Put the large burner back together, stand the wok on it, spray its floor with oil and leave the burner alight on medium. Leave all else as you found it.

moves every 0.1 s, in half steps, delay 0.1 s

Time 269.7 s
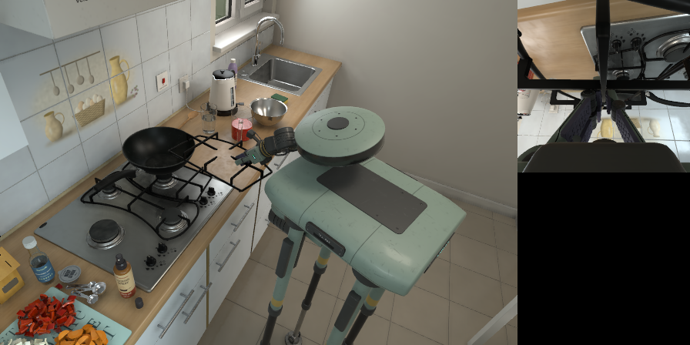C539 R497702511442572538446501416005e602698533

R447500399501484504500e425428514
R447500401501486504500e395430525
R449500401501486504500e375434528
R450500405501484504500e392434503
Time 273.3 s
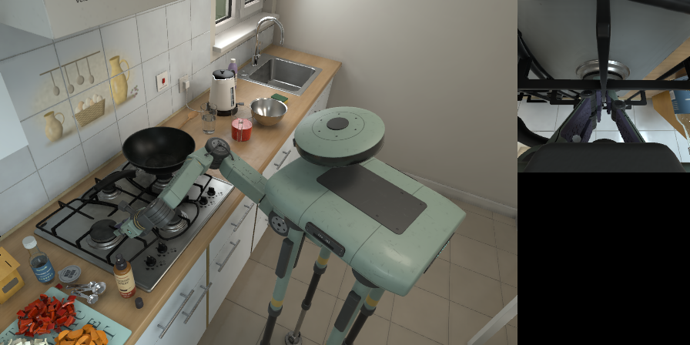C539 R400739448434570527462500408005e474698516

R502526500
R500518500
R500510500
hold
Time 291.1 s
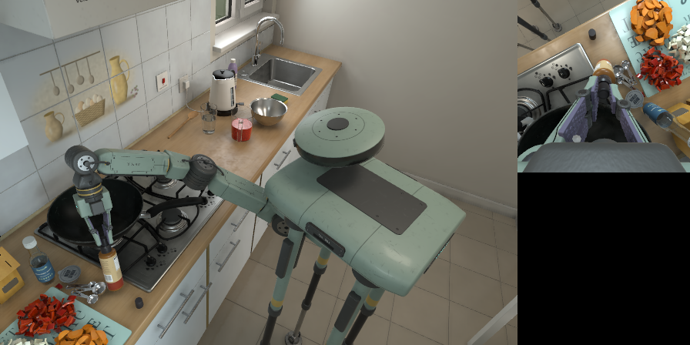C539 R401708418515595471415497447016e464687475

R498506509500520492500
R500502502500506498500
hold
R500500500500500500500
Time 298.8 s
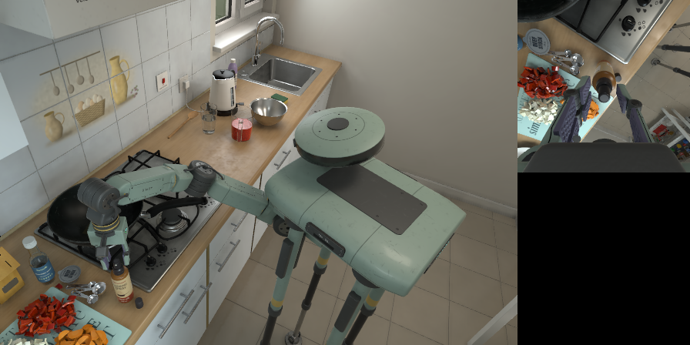C539 R416709400500600500599500511041e465686465

hold
hold
hold
R498500521
R495500544500500500497
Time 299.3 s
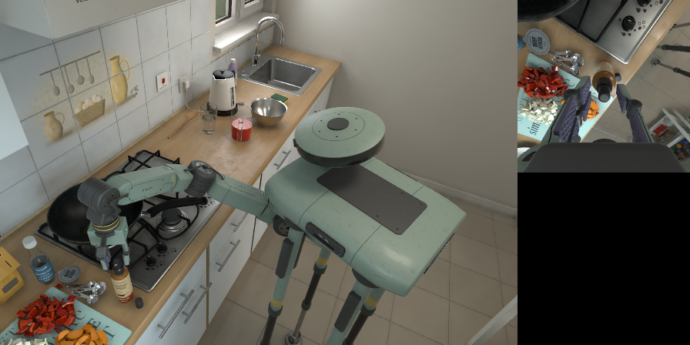C539 R416709400500600500599500512041e465686465

R500508566500506500500
R513518577500512502500
R533532575500522502500
R552544566500532502500e510520602
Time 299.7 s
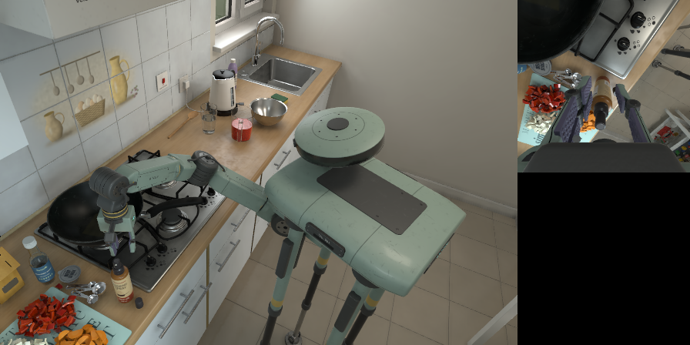C539 R419712416498600500600502502038e466688485

R559550561501538504500
R555556555501538504500
R534568542502530502500
R507574523502520500500
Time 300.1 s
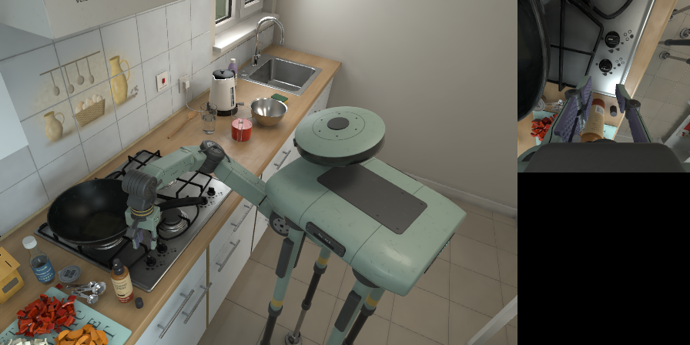C539 R430723427495600501598505479038e469691501

R494566510500512500500
R492544502500506500500
R494522501
hold
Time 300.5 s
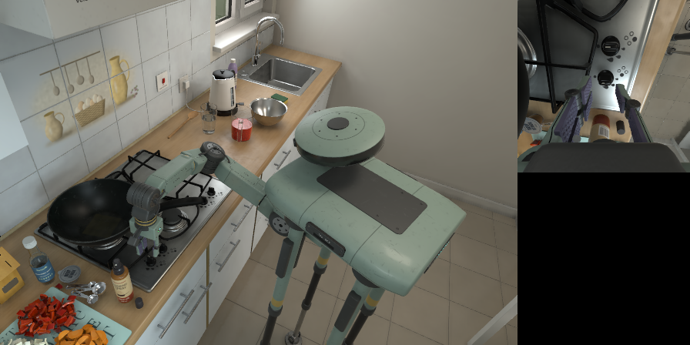C539 R429735429495600502595505471038e469696507

R500502500
hold
R500502500
R500514500
R500528500
R500534502
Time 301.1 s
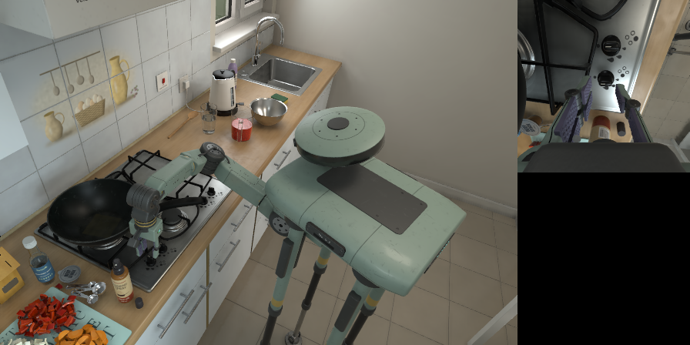C539 R429737429495600502596505471038e469697507

R502532502
R502528500
R500524500
R500514500
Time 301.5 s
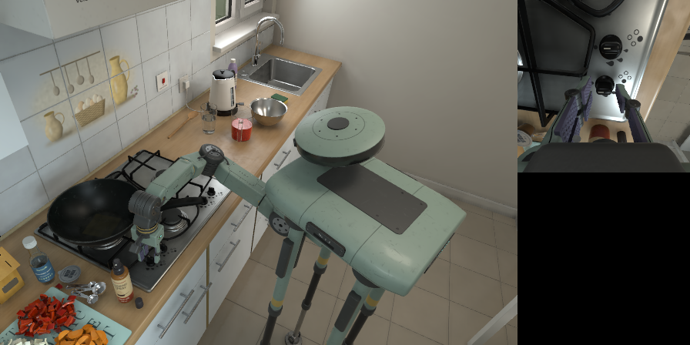C539 R429744429495600502596505471038e468700509

hold
hold
R500498500500500500477
hold
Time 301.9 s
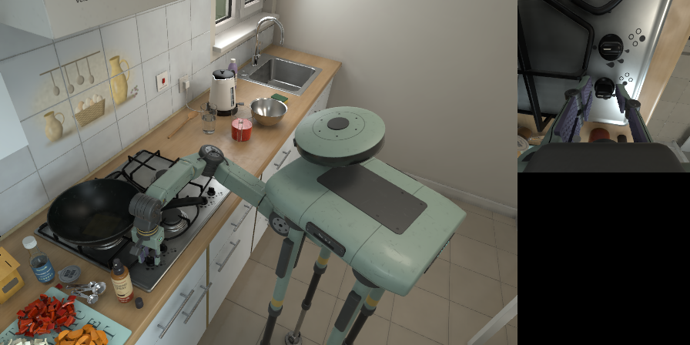C539 R429745429495600502596505471038e468701509

hold
hold
hold
hold
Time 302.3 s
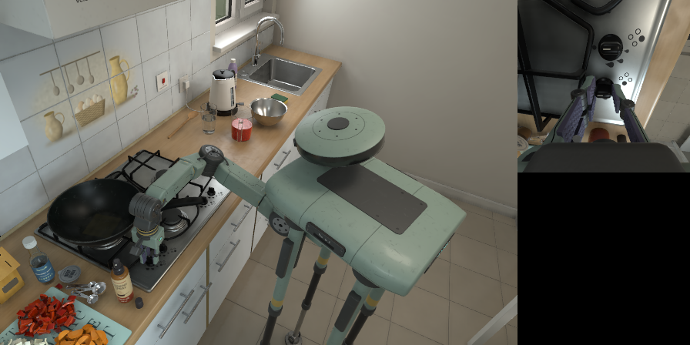C539 R429745429495600502596505471025e468701509

hold
hold
hold
hold
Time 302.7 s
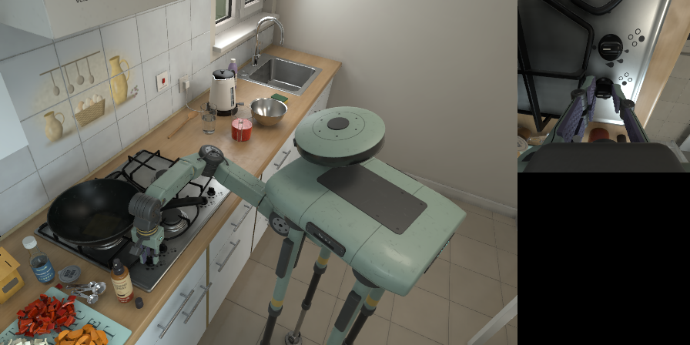C539 R429745429496600502596505471025e468701509

R498500500500484502500
R498500500502466500500
R498500500502446500500
R498500500504428501500e500500500
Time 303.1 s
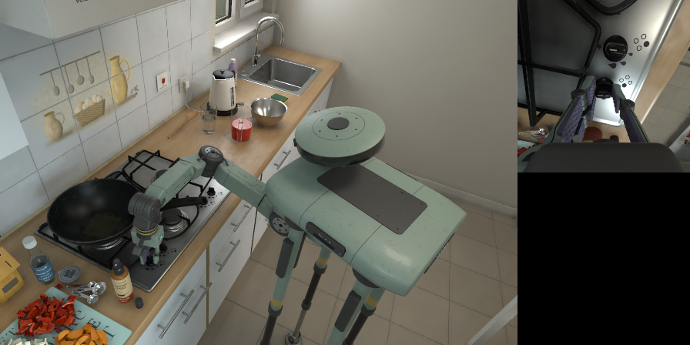C539 R429745429497600502600503493025e468703509

R498500500504412501500e504488499
R500500500506406501500
R500500500506404501500
R500500500506402501500e502494500
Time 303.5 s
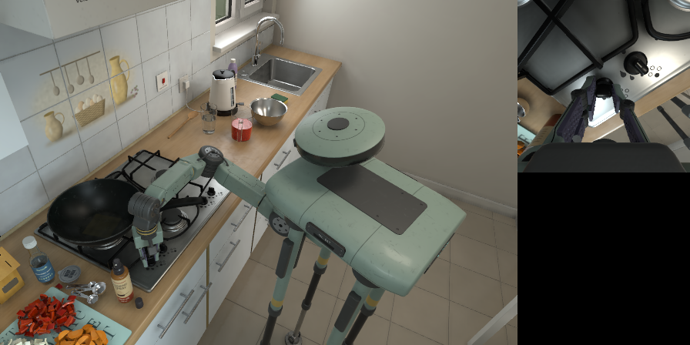C539 R429745429496600502587502550025e468702509

R500500500504400499500e504488501
R500500500506402499500
R500500500508402498500
R500500500508402498500e499494494
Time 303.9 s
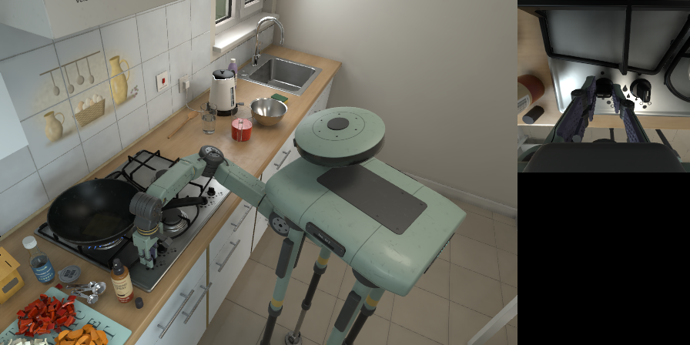C539 R429745429495600501531501595025e468702509

R500500500508412498500e503484495
R500500500508426498500
R500500500506444499500
R500500500506462499500
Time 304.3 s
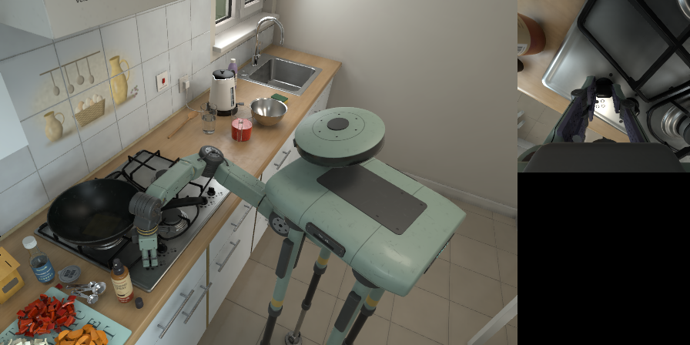C539 R429745429496600501472498596025e468702509

R500500500504480501500
hold
hold
R500500502502498502515
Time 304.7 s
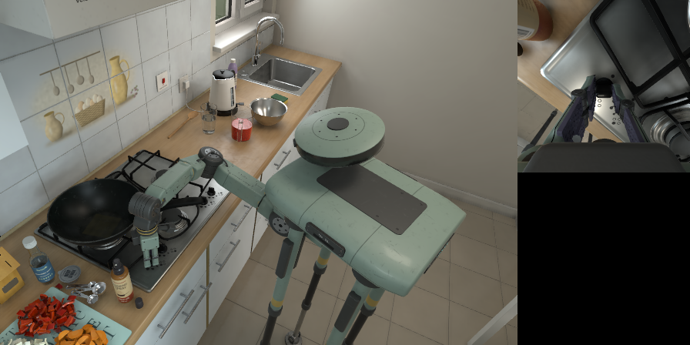C539 R429745429496600501460498592025e468703509

hold
R500500500502500502500
hold
hold
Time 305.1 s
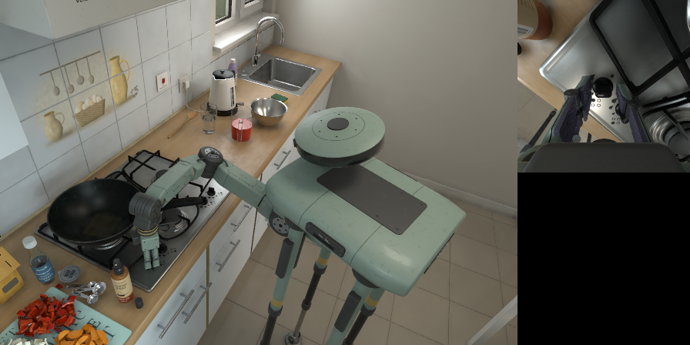C539 R429745429495600502459496591040e468703509

hold
R500498500
R504482499
R510462500
R529446502
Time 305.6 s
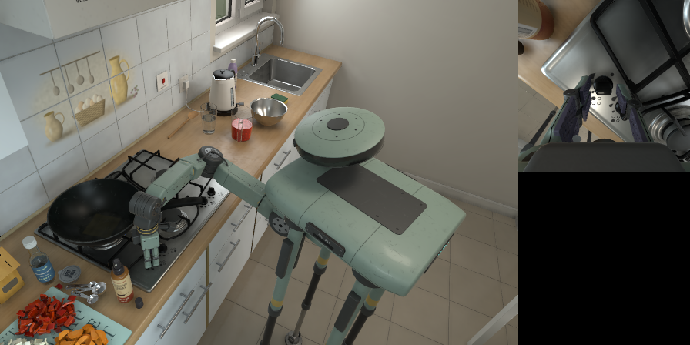C539 R430741429495600502459496591040e468701508

R549438508
R562442511
R562448513
R551462509
